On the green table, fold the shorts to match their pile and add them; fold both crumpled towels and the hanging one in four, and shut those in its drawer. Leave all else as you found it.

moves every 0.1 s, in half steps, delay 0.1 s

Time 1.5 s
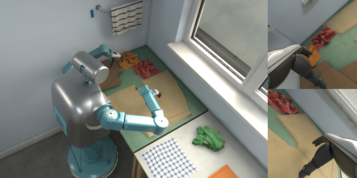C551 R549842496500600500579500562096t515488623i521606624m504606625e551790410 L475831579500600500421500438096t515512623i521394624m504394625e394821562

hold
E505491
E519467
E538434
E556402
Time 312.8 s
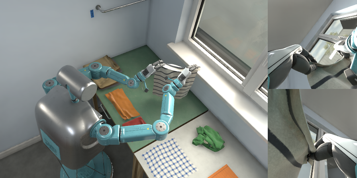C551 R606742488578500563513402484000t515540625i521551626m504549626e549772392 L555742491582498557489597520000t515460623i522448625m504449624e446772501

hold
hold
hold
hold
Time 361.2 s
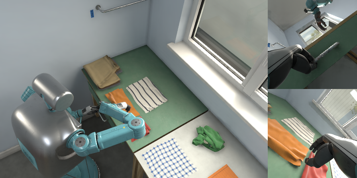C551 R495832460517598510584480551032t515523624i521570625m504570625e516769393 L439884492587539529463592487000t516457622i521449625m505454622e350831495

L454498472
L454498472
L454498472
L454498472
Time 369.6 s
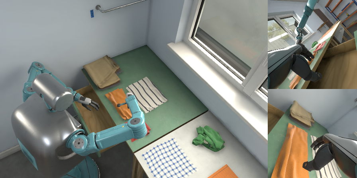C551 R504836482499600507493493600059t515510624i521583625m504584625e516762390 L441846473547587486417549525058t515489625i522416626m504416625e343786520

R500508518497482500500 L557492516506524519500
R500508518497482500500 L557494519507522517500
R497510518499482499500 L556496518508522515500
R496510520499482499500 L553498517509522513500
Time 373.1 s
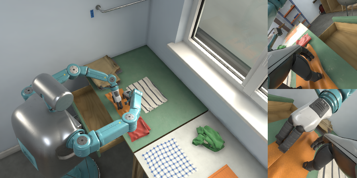C551 R500854498500600500449500586059t515510624i521583625m504583625e505786411 L480854488500600500445500584058t515489625i522416626m504416625e406778501

R500504500 L500504500
Lt501501500
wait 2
Rt500507500i500494500m500495500 Lt500495500i500505500m500505500
Rt500512500i500489500m500489500 Lt500489500i500511500m500511500
Rt500512500i500488500m500488500 Lt500489500i500512500m500512500
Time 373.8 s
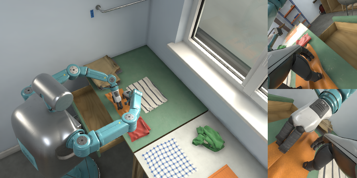C551 R500854499500600500449500586053t515513624i521580625m504581625e505786411 L480854488500600500445500584054t515488625i522419626m504418625e406778501

Rt500511500i500488500m500488500 Lt500489500i500512500m500512500
Rt500510500i500490500m500489500 Lt500490500i500506500m500511501
Rt500509500i500495500m500495500 Lt500491499i500507499m500505500
Rt499503500i500496500m500496500 Lt500496500i500506500m500505500
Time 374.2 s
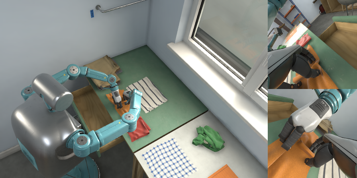C551 R500854498500600500449500586026t516525624i521566625m504566625e505786411 L480854488500600500445500584028t515475625i522431626m504433626e406778501

R500504500i500499500m500500501 Lt500497499i499504499m500502499
Rt500508497i500493498m500496499 Lt501487496i499509497m500506498
Rt501518495i500488497m500493498 Lt502478492i499514495m500508497
Rt501518494i500488496 Lt502483494i500510497m500507498
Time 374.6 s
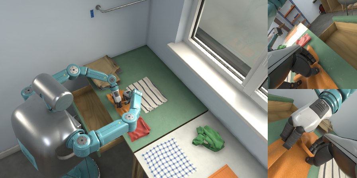C551 R500854499500600500449500586016t516531623i521561624m504563625e505786411 L480854488500600500445500584013t516466623i521440624m504437624e406778501

Rt501510497i500494498 Lt501492498i500504499m500504500
Rt500502500i500498500 Lt501496500i500502500
Rt500498501i500500501m500500501 Lt500498500i500501500m500501500
Rt499497502i500500501 Lt500500501i500501500m500501500
Rt499496502i500501501 Lt500501501i500500501m500501501
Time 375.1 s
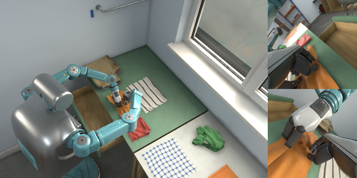C551 R500854498500600500449500586005t516537623i521556624m504559624e505786411 L480854488500600500445500584005t516462622i521443624m504440624e406778501

Lt500503501i500499501m500500501
hold
Rt500498501 Lt500502501m500500501
Lt500502501
Lt500502501i500499501
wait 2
Rm500499500 Lt500499500i500501500m500501500
Rt500503499i500497499m500498500 Lt500495499i500504499m500502500
Rt500508497i500494498m500496499 Lt501490497i500507498m500504499
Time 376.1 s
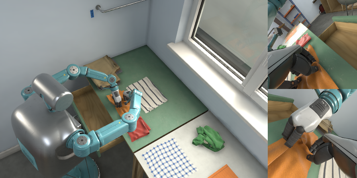C551 R500854498500600500449500586007t516536624i521557625m504558624e505786411 L480854488500600500445500584008t515465624i521442625m504442625e406778501

Rt501510497i499493498m500496499 Lt501489496i500507497
Lt501490497i500506498m500504499
hold
Rt500508497i500495498m500497499
Rt500509497i500494498 Lt501490497i499506498m500504499
hold
hold
Li500507498
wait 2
R500494500 L499494501t502489496m500504498
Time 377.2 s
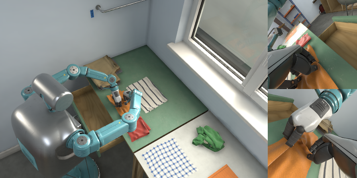C551 R500854498500600500449500586002t516538623i521554624m504556624e505786411 L480854488500600500445500584002t515462623i521445625m504444625e406778501

R500484500 L499486501
R501472501 L501474501
R500464500e506472498 L501466499
R500458500 L500458500t501490497
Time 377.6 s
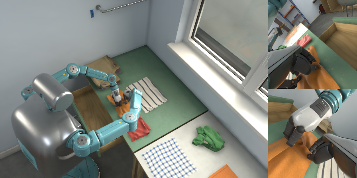C551 R500850499500600500449500586002t516538623i521554624m504556624e506783411 L480850488500600500445500584001t515461623i522445625m504445625e405775502

R500456500 L500456500
R500456500 L500456500
R500456500 L499456499i499507497
R499456499500498500500 L499456499
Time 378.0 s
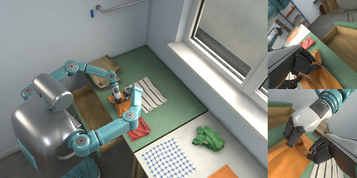C551 R500841498500600500449500586002t516538623i521554624m504556624e508778410 L480841488500600500445500584001t515461623i522445625m504445625e403768503

R500456500 L499456499
R500456500 L500456500
R497456500e502468496 L499456499
R497456500 L496456498
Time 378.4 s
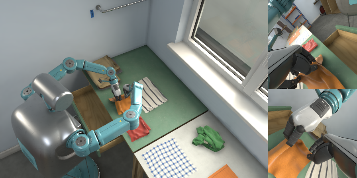C551 R499831498500600500449500586002t516538623i521554624m504556624e508772409 L480832488500600500445500584001t515461623i521444625m504445625e402763504

R499456499 L497456500
R499458499 L499458499
R497462500 L499464499
R497470500 L497470500
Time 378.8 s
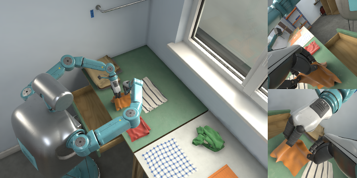C551 R499822498500600500449500586002t516538623i521554624m504556624e509767408 L480822487500600500445500584001t515461623i521444625m504445625e401757504

R499478501 L497478500
R500488500 L499488499
hold
hold
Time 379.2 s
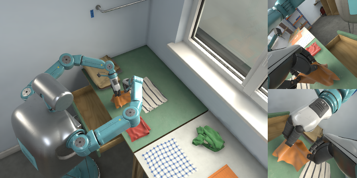C551 R499818498500600500449500586002t516538623i521554624m504556624e509766408 L479819487500600500445500584001t515461623i521444625m504445625e400756504

hold
L500500500
hold
hold
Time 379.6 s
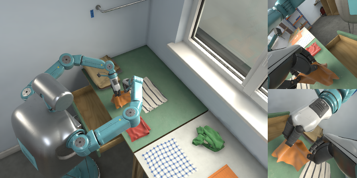C551 R499818498500600500449500586002t516538623i521554624m504556624e509766408 L479819487500600500445500584001t515461623i521444625m504445625e400756504

hold
hold
hold
hold
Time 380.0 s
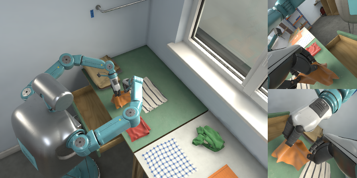C551 R499818498500600500449500586002t516538623i521554624m504556624e509766408 L479819487500600500445500584001t515461623i521444625m504445625e400756504

hold
hold
hold
hold
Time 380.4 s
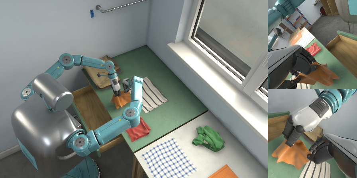C551 R499818498500600500449500586002t516538623i521554624m504556624e509766408 L479819487500600500445500584001t515461623i521444625m504445625e400756504

hold
R490498495 L490498495
R478498487 L478498487
R466498482 L466498482
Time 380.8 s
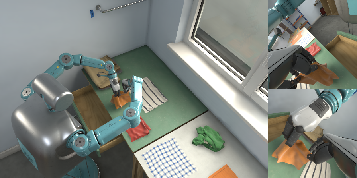C551 R497818497500600500449500586002t516538623i521554624m504556624e509765407 L477818486500600500445500584001t515461623i521444625m504445625e398754505

R455498479e508478479 L456498478
R449498479 L448498477
R445496480 L445496477
R443498481 L445498480
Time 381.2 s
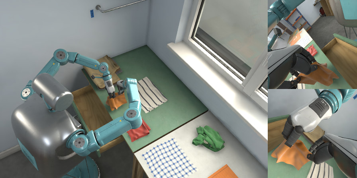C551 R486818492500600500449500586002t516538623i521554624m504556624e511761403 L467818481500600500445500584001t515461623i521444625m504445625e389749508

R442500482 L445500480
R443500484 L444500482
R443500487501500501500e493476504 L444500485
R440500492 L441500491
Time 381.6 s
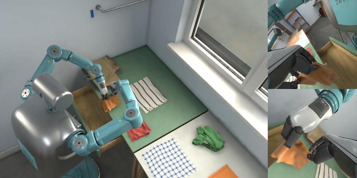C551 R474818489500600500449500586002t516538623i521554624m504556624e510757402 L455818477500600500445500584001t515461623i521444625m504445625e379744511

R437502495504500502500 L437502495
R435502499507500502500 L435502499
R435502502507500502500 L435504505
R437504508507500502500 L437504510
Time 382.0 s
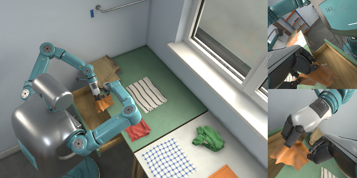C551 R460818488499600504449496586002t516538623i521554624m504556624e507752405 L442818477500600500445500584001t515461623i521444625m504445625e367742513

R440504511508500503500e473474524 L440504513
R445506514508498503500e473478527 L444504515
R449506515510498502500e471486531 L448506517
R452512521508500501500e473494532 L450512523501500501500e449520508
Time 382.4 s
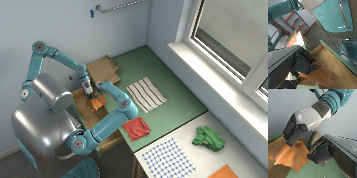C551 R448820491497599510448490585002t516538623i521554624m504556624e501748411 L429819480500600500445500584001t515461623i521444625m504445625e355743515

R453514526510500502500e478512533 L452514527503500503500e446530511
R451518530510500502500e487534533 L451518530504500504500e444538512
R451524530510500502500 L453524531507500505500e450544510
R453528534510500502500 L455528534507500505500e453544507
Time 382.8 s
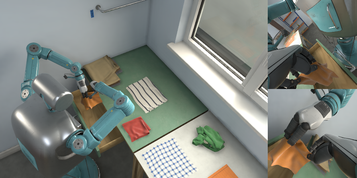C551 R438823497496598517449484584002t516538623i521554624m504556624e497753418 L419823486498600503445497583001t515461623i521444625m504445625e343750517

R455528537513500502500 L458528537507500505500e454548506
R461530537513500502500 L459530539507500505500e457544503
R465530539510500502500 L464532540507500505500
R469530543508498503500 L469530543505500503500
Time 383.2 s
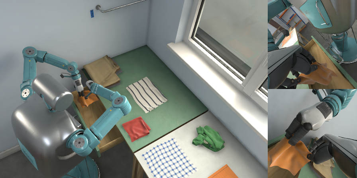C551 R429830505495597524449477583002t516538623i521554624m504556624e493764425 L410830494495600507445491583001t515461623i521445625m504445625e334759517

R470530545507498505500 L470530545504500504500
R472532546507500505500e472560525 L470532548504500504500e477530499
R472532549508500503500e470576521 L470534551505500503500
R472536549508500503500e465582518 L470536551505500503500
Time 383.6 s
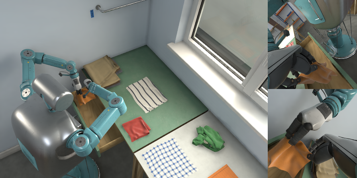C551 R423836515491595529449471581002t516538623i521554624m504556624e486776431 L404837504493599510445487583001t515461623i521445625m504445625e329765517

R472536546508500503500e461576516 L472536546505500503500
R475540541507500502500e458568513 L475538541505500503500
R481542536505500503500e460560509 L480540534
R486544526e463556503 L484544525e499522501
